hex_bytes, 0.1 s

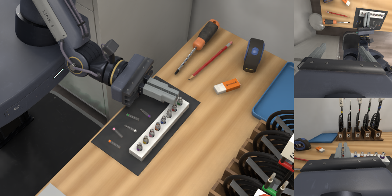R 66 686 503, 89 1 -46, -46 0 -89, 5. L 57 440 690, 0 100 0, -61 0 -79, 110. Camera 748, 1 81 59, 100 -2 0

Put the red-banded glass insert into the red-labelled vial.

7DB80B7FF800800800F3B800800800800800800000
